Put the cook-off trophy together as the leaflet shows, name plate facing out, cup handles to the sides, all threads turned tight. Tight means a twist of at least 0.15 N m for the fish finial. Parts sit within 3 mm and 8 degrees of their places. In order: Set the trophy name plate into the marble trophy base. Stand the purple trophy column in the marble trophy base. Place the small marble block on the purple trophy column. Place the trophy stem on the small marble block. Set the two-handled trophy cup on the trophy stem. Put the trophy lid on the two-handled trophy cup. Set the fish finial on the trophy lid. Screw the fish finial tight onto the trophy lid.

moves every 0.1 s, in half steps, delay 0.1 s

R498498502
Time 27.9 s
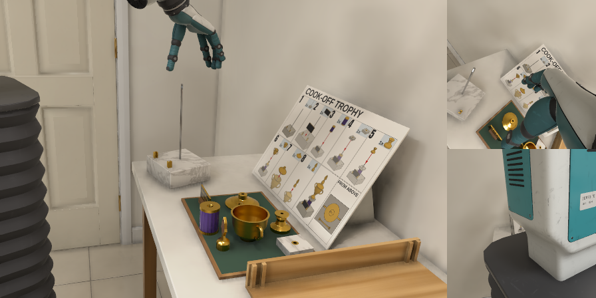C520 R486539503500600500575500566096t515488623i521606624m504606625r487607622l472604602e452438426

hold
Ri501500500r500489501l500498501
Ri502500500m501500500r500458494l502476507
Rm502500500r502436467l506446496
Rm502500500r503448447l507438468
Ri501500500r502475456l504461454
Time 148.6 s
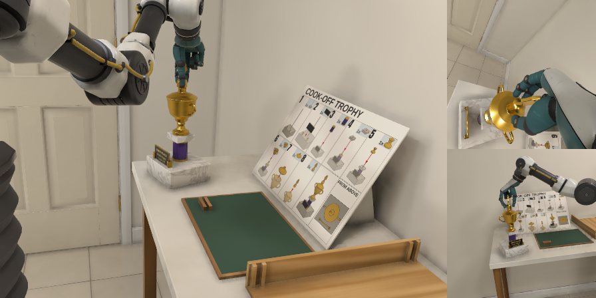C520 R478554533500600500499500600028t509525625i530567625m509570626r490542562l479540555e458536439

Rt507519497i494489498m499489498
Rt511516497i494492498m497488497
Rm497489497
Rt510515496i495493498m497489497
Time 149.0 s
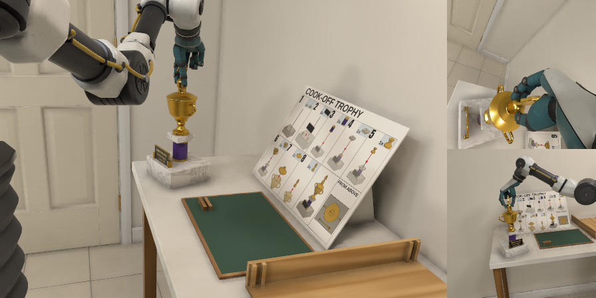C520 R478554533500600500499500600017t508532625i530561625m513567626r490542562l479540555e458536439

Rt509516495i494493497m496489496
Rt509517494i493493497m495489496
Rt509517494i493493497m494488497
Rt509518494i493492497m495487497
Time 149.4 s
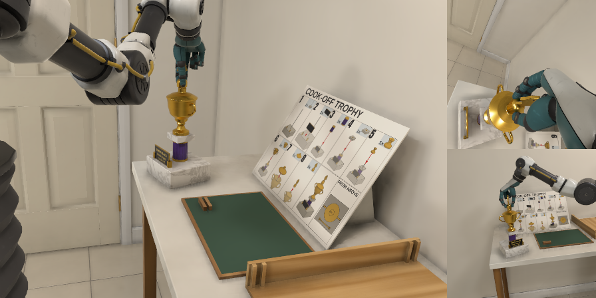C520 R478554533500600500499500600019t513530625i526564625m510566625r490542562l479540555e458536439

Ri494491497m496487497
Rt506519494i495491497m498488496
Rt503501500i497500500m497497500
Rt502498500i499502500m497500500
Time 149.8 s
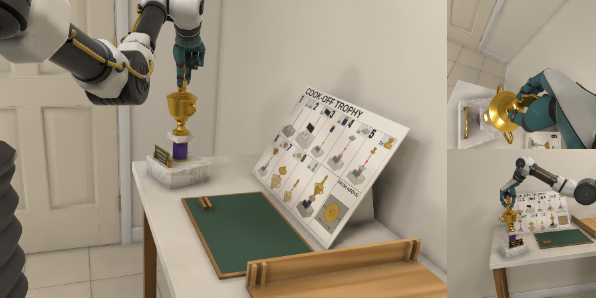C520 R479554533500600500499500600019t521530625i518567625m503561626r490542562l479540555e458536439

Rt501496500i500504500m496502500
Rt499496499i502503499m498503499
Rt494496500i507500500m503506500
Rt487498500i512497500m509508500
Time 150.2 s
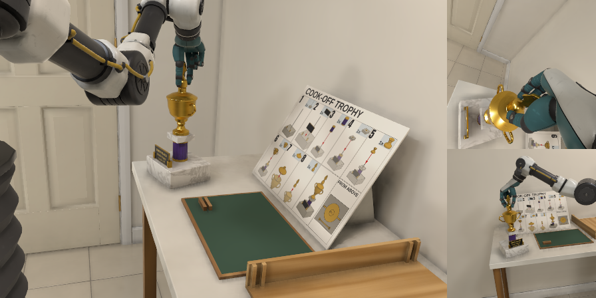C520 R478554533500600500499500600024t523527625i518571625m499562625r490542562l479540555e458536439

Rt485501500i513493500m513507500
R498496498t489504500i508493500m510503500
Rt497510499i501492499m505497499
Rt504517497i495490498m500491498
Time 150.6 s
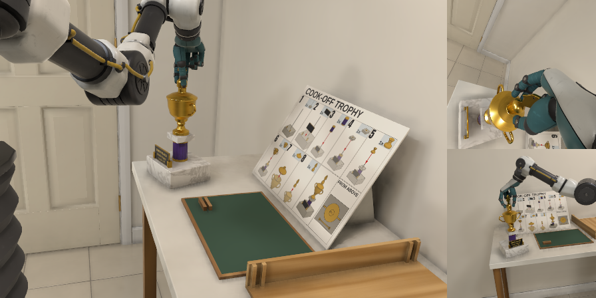C520 R478554533500600500499500600026t508526625i532565625m511571625r490542562l479540555e458536439

Rt507519496i494489497m498488498
Rt510515497i495492498m497488497
Rt511515496i495493498
Ri494494497m496489496
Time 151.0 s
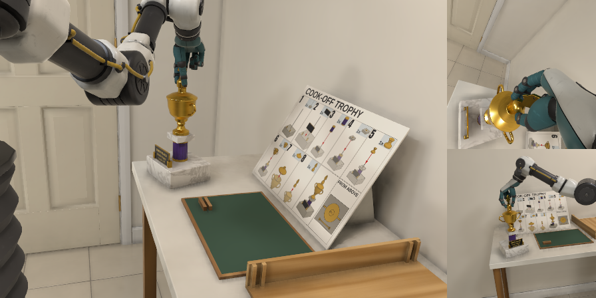C520 R478554533500600500499500600017t508532625i529561625m512567626r490542562l479540555e458536439

Rt510516495i494493497m495489496
Rt509517494i493493497m495488496
Rt508518494i493492497m495488497
Rt507518494i494491497m496488497
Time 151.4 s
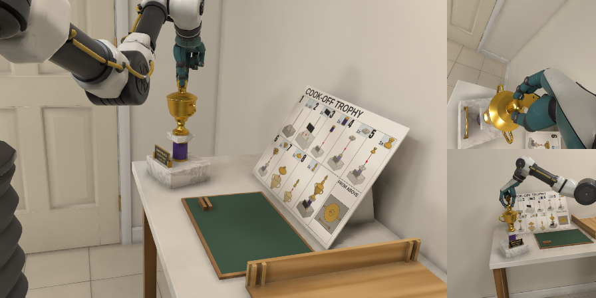C520 R479554533500600500499500600019t515530625i525565625m508565625r490542562l479540555e458536439

Rt505519494i495490497m497488497
Rt504519494i496490497m499489497
Rt502499500i497501500m497499500
Rt501496500i499504500m496502500
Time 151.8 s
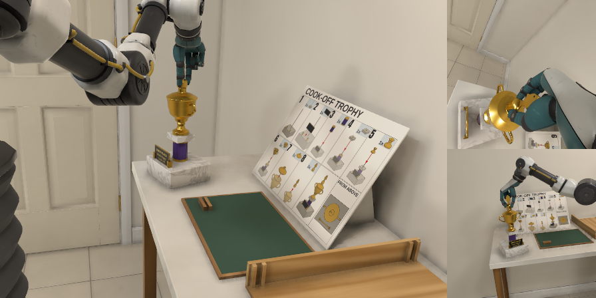C520 R479554533500600500499500600017t522531625i518567625m502560626r490542562l479540555e458536439

Rt500495500i501504500m497504500
Rt496495500i505502500m501506500
Rt490497500i511498500m507508500
Rt485500500i513494500m512508500
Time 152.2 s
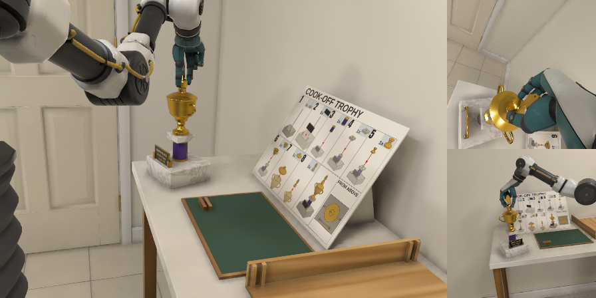C520 R478554533500600500499500600026t522526625i518571625m499564626r490542562l479540555e458536439

Rt486502500i511493500m512505500
Rt493507499i504492499m507499499
Rt502514498i498491498m502492498
Rt507519496i494489497m498488498
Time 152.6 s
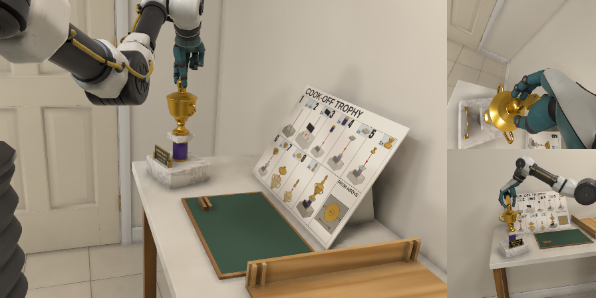C520 R478554533500600500499500600025t507528625i532564625m512571625r490542562l479540555e458536439

Rt511515497m497488497
Ri495493498
Rt510515496i495493498m497489497
Rt509516495i494493498m496489497
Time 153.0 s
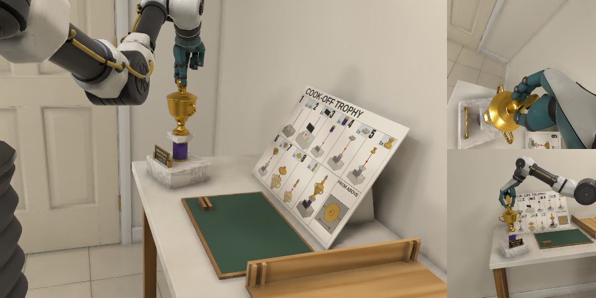C520 R478554533500600500499500600018t510531625i529562625m512567625r490542562l479540555e458536439

Rt509517494i493493497m495489497
Ri493493497m494488497
Rt508518494i493492497m495488497
Rt506519494i494491497m496488497
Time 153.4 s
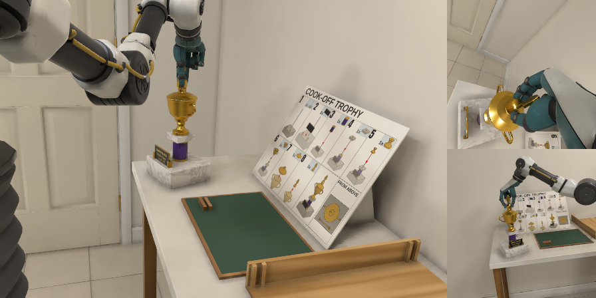C520 R479554533500600500499500600020t516530625i524565626m507564626r490542562l479540555e458536439

Ri495490497m498488496
Rt501500500i497500500m498498500
Rt501497500i499503500m497502500
Rt501495500i500504500m497503500
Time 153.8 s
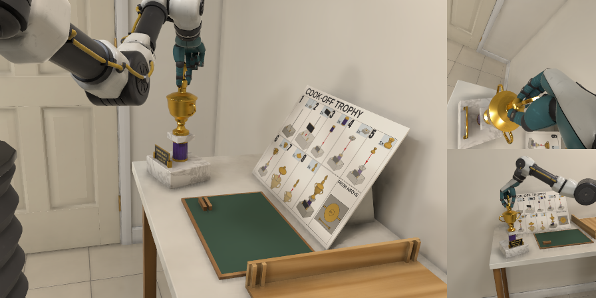C520 R479554533500600500499500600018t523531625i517567625m502560626r490542562l479540555e458536439

Rt498496500i503502500m498504500
Rt492496500i508500500m504507500
Rt486499500i513496500m510508500
Rt485501500i513493500m513507500
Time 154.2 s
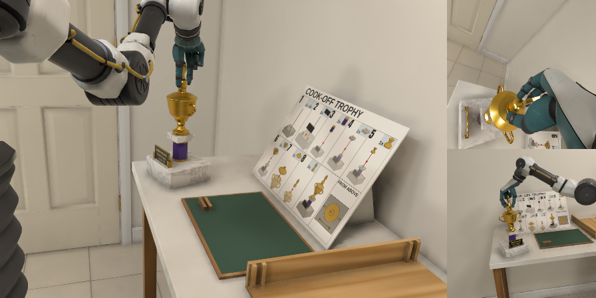C520 R478554533500600500499500600027t520526625i520571626m500565626r490542562l479540555e458536439

Rt490504499i507493499m510502499
Rt499511499i500491499m504495499
Rt506518497i495490498m499489498
Rt508519496i494489498m497488498
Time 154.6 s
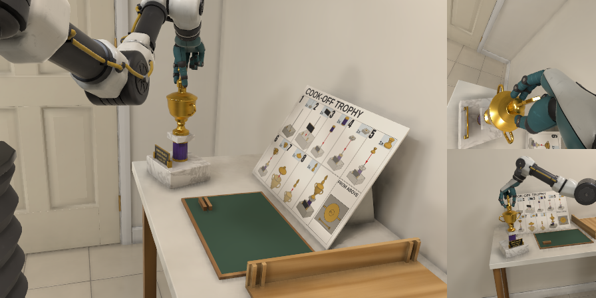C520 R478554533500600500499500600022t507529624i532563625m513570625r490542562l479540555e458536439

Rt510515497i495492498m497488497
Rt511515496i495493497
Rt511516495i494494497m496489496
Rt511517494i493494497m495488496
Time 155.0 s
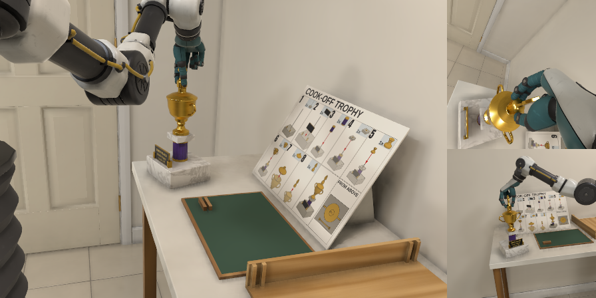C520 R478554533500600500499500600018t509531625i529561626m512567626r490542562l479540555e458536439

Ri493493497m494488496
Rt509518494i493492497m495487497
Ri494491497m496488497
Rt505519494i495490497m497488497
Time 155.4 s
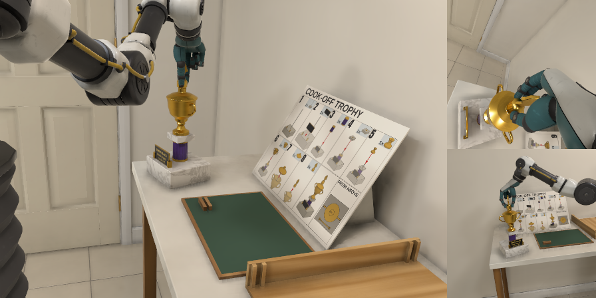C520 R479554533500600500499500600020t517530625i523566626m506564626r490542562l479540555e458536439

Rm499489496
Rt501498500i498501500m497500500
Rt501495500i500504500m496503500
Rt499495500i501504500m497504500
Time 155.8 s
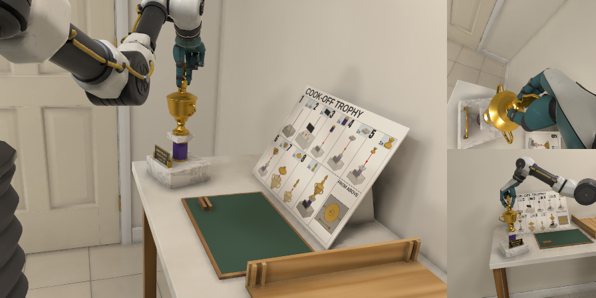C520 R479554533500600500499500600018t523531625i517568625m502560625r490542562l479540555e458536439

Rt495496500i506501500m502506500
Rt488498500i511497500m508508500
Rt485500500i513494500m512507500
Rt488503500i510493500m511504500
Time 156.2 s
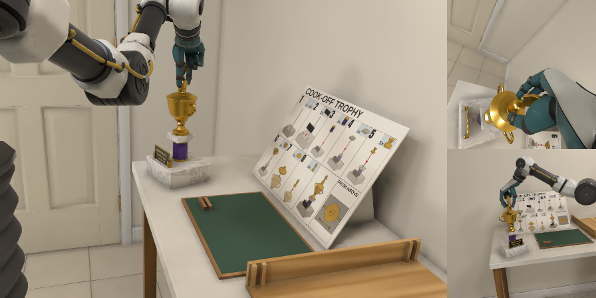C520 R478554533500600500499500600028t518526625i523570626m502567626r490542562l479540555e458536439

Rt495508499i503492499m506498499
Rt503515498i496490498m501492499
Rt507519496i493489497m498488498
Rt510515497i494492498m497488497
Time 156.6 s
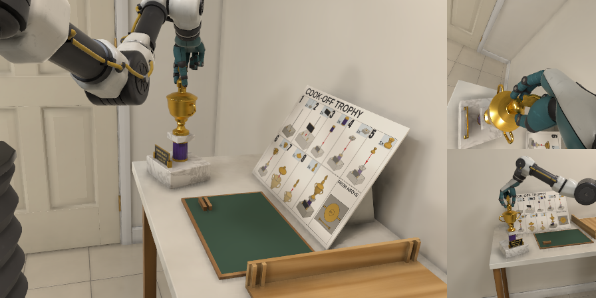C520 R478554533500600500499500600019t507531624i531561625m512569625r490542562l479540555e458536439

Ri495493498
Rt511515495m497489496
Rt510516495i495493497m496489496
Rt510517494i494493497m495488496
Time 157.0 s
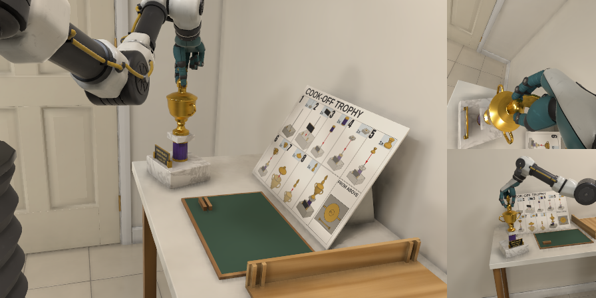C520 R478554533500600500499500600019t510531625i528562626m511567626r490542562l479540555e458536439

Rt509518494i493493497m495488497
Rt508519494i493492497m495487497
Rt507519494i494491497
Ri495490497m498488496
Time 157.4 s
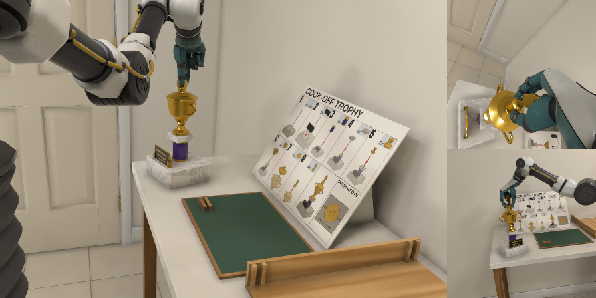C520 R479554533500600500499500600020t517530625i522566626m505563626r490542562l479540555e458536439

Rt503500500i497500500m497498500
Rt502497500i499503500m496501500
Rt501496499i500504499m497503500
Rt497496499i504502499m500505499
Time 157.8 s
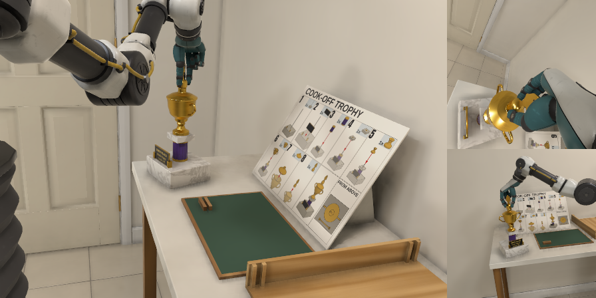C520 R479554533500600500499500600021t522529625i517569626m500561626r490542562l479540555e458536439

Rt491497500i509499500m505507500
Rt486499500i513495500m511508500
Rt486501500i512493500m512506500
Rt492505500i506492500m509501500
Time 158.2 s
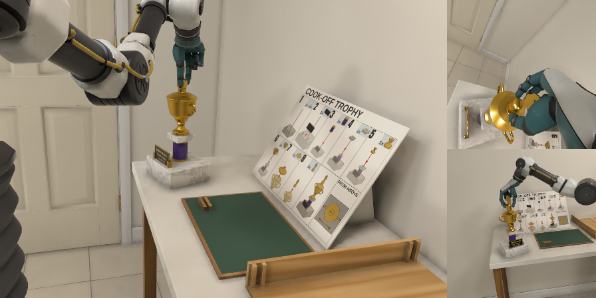C520 R478554533500600500499500600028t515525625i526569625m504568626r490542562l479540555e458536439

Rt500512499i499491499m503494499
Rt506519497i494489498m499489498
Rt511516497i494492498m497488497
Rm497489497
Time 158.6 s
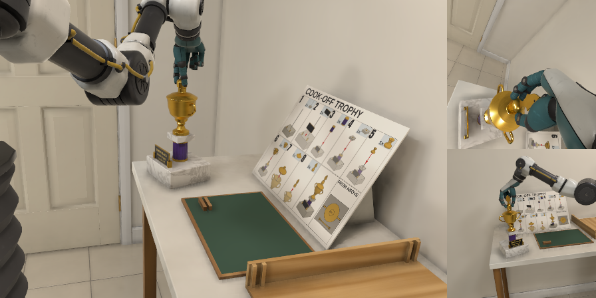C520 R478554533500600500499500600017t508532624i531561625m513568625r490542562l479540555e458536439

Rt510515496i495493498m497489497
Rt509516495i494493497m496489497
Rt509517495i493493497m495489497
Rt509517494i493493497m494488497
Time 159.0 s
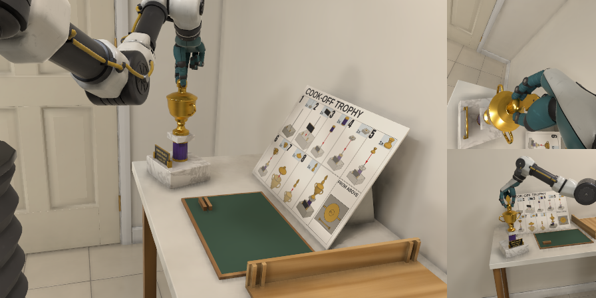C520 R479554533500600500499500600019t512531625i528563626m511566626r490542562l479540555e458536439

Rt508518494i493492497m495488497
Rt507519493m496488496
Ri495490497m498488496
Rt502500500i496500500m498497500
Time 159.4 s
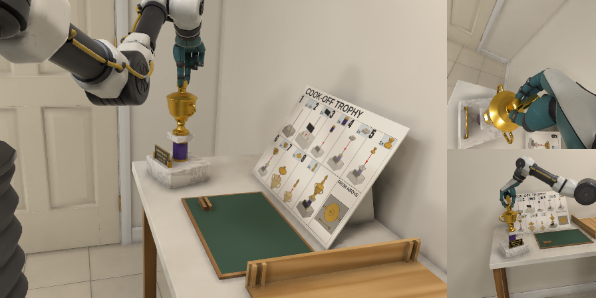C520 R478554533500600500499500600019t519531625i520567626m504562626r490542562l479540555e458536439

R497496497t502497500i498502499m497500500
Rt501495500i500504499m497502500
Rt499496499i502503499m498503499
Rt494496500i507501500m503506500
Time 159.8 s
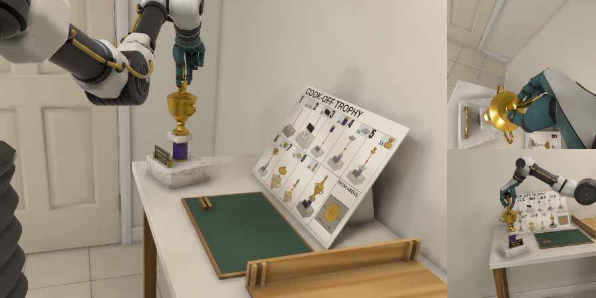C520 R478554533500600500499500600022t523528625i517569625m500562626r490542562l479540555e458536439

Rt487498500i512496500m509508500
Rt485501500i513493500m513507500
Rt489504500i509492500m510503500
Rt497510499i501492499m505497499
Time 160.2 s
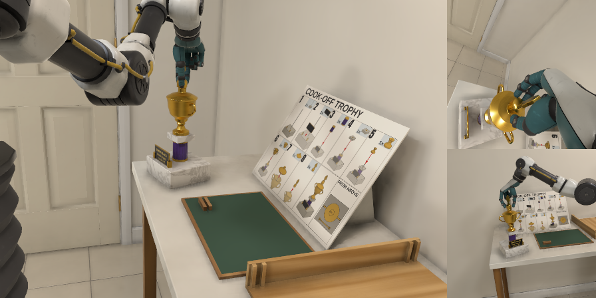C520 R478554533500600500499500600029t511525625i529568625m507570626r490542562l479540555e458536439

Rt504517497i496490498m500491498
Rt507519496i493489498m498488498
Rt510515497i495493498m497488497
Rt511515497i495493498
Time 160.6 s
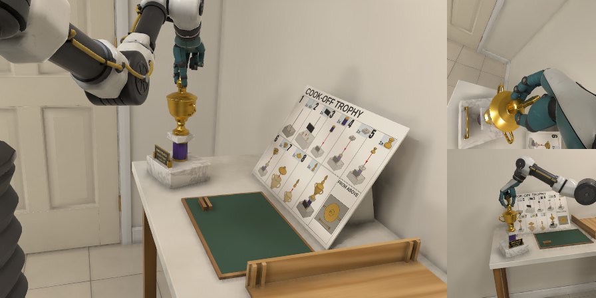C520 R478554533500600500499500600017t507532624i530560625m513568625r490542562l479540555e458536439

Rt511516495i495494497m496489496
Ri494494497m495489496
Rt509517494i493493497m495488496
Rt508518494i493492497m495488497
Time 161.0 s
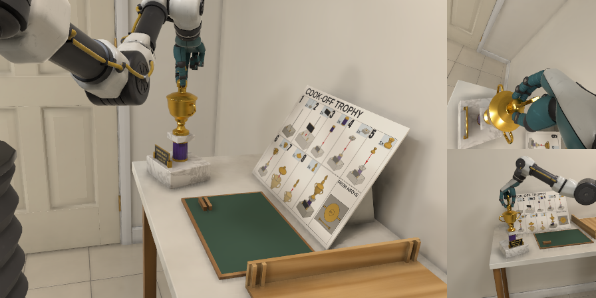C520 R479554533500600500499500600019t513530625i527564625m510566625r490542562l479540555e458536439

Rt507518494i493491497m496488497
Rt506519494m497488497
Ri496490497m498489497
Rt501499500i498501500m497499500
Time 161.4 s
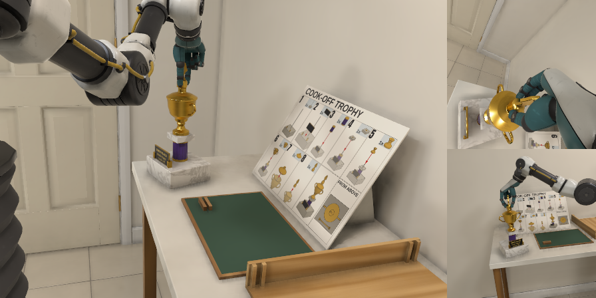C520 R479554533500600500499500600018t521531625i519567625m503561626r490542562l479540555e458536439

Rt501496500i499504500m496502500
Rt500495500i501504500m497504500
Rt496495500i505502500m501506500
Rt490497500i510498500m507508500
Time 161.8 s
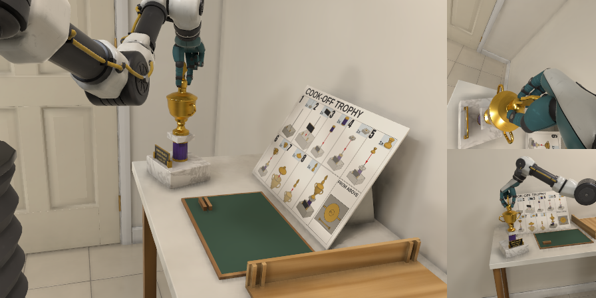C520 R478554533500600500499500600023t523528625i517570625m499562626r490542562l479540555e458536439

Rt485500500i513494500m512508500
Rt486502500i511493500m512505500
Rt493507499i504492499m507499499
Rt502514498i498491498m502492498
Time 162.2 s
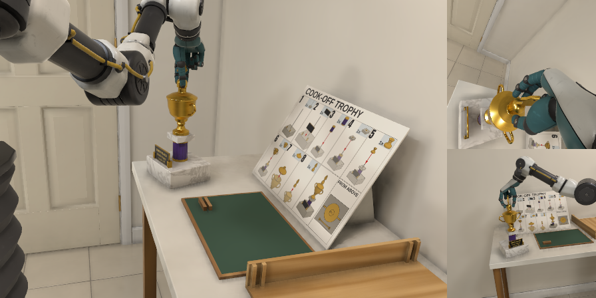C520 R478554533500600500499500600027t509526625i531566625m510571626r490542562l479540555e458536439

Rt507519496i494489497m498488497
Rt511516497i494492498m497488497
hold
Rt511515496i495493498m497489497
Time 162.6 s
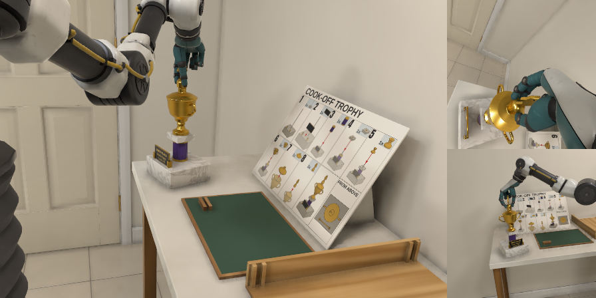C520 R478554533500600500499500600018t508531624i530561625m512567625r490542562l479540555e458536439

Rt509516495i494493497m496489497
Rt509517494i493493497m495489497
Rt509518494i493492497m494488497
Ri493491497m495488497
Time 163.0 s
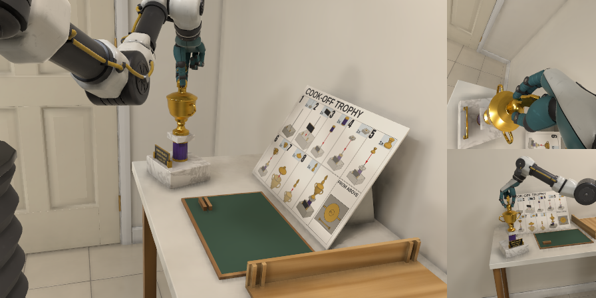C520 R479554533500600500499500600020t514530625i526565625m509565626r490542562l479540555e458536439

Rt506519494i494491497m497488497
Rm498488497
Rt502500500i497500500m497498500
Rt501497500i499503500m496501500
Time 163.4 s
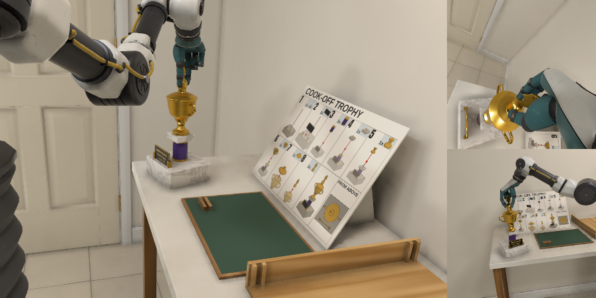C520 R479554533500600500499500600018t522531625i518567625m503561626r490542562l479540555e458536439

Rt501495500i500504500m497503500
Rt498496500i503503500m499504500
Rt492496500i508500500m504507500
Rt486499500i512495500m510508500
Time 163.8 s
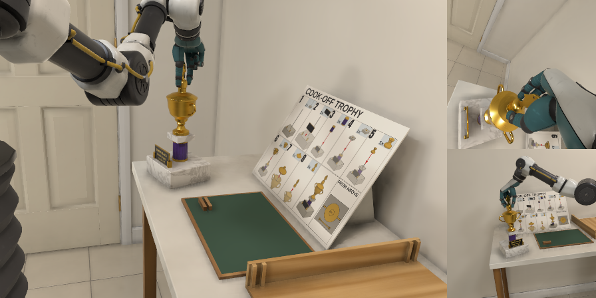C520 R478554533500600500499500600025t523527625i518571625m499563626r490542562l479540555e458536439

Rt485501500i513493500m513507500
Rt490505499i507492499m510502499
Rt499511499i500492499m504495499
Rt506518497i495490498m499489498
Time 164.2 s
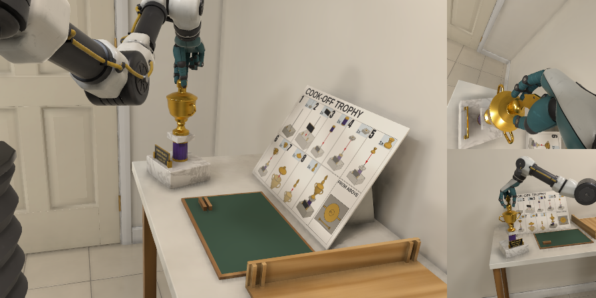C520 R478554533500600500499500600026t507527625i532565625m512571626r490542562l479540555e458536439

Rt508519496i494490498m497488498
Rt510515497i495492498m497488497
Rt511515496i495493497
Rt511516495i495494497m496489496
